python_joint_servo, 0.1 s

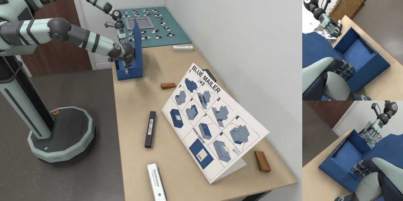R joints 104 13 13 51 -34 -51 -67, 606 -140 885, -1 -2 -100, 9 100 -2, 62, tips 12 2 104, 18 77 105, 4 77 105, -10 77 102. L joints 108 22 21 66 -16 -41 -81, 592 170 868, 2 -2 -100, -23 97 -2, 61, tips 13 -2 104, 18 -77 105, 4 -74 104, -11 -77 102. Torso joints 720. Base. Camera 598 -1027 1511, 12 69 -71, 99 -16 1
right.servo_j([1.814, 0.224, 0.222, 0.892, -0.587, -0.884, -1.167])
right.gripper.move(0.062)
right.move_thumb(0.012, 0.002, 0.104)
right.move_index(0.018, 0.077, 0.105)
right.move_middle(0.004, 0.077, 0.105)
right.move_ring(-0.010, 0.077, 0.102)
left.servo_j([1.882, 0.392, 0.362, 1.160, -0.275, -0.722, -1.418])
left.gripper.move(0.061)
left.move_thumb(0.013, -0.002, 0.104)
left.move_index(0.018, -0.077, 0.105)
left.move_middle(0.004, -0.074, 0.104)
left.move_ring(-0.011, -0.077, 0.102)
torso.move(0.720)
base.move(0.000, 0.000, 0.000)

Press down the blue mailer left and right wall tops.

right.servo_j([1.801, 0.223, 0.232, 0.869, -0.584, -0.899, -1.165])
right.move_index(0.017, 0.077, 0.105)
right.move_middle(0.004, 0.077, 0.106)
left.servo_j([1.842, 0.375, 0.361, 1.124, -0.265, -0.725, -1.415])
left.gripper.move(0.063)
left.move_index(0.017, -0.076, 0.105)
left.move_middle(0.002, -0.079, 0.106)
left.move_ring(-0.010, -0.076, 0.102)
base.move(0.000, 0.000, 0.001)
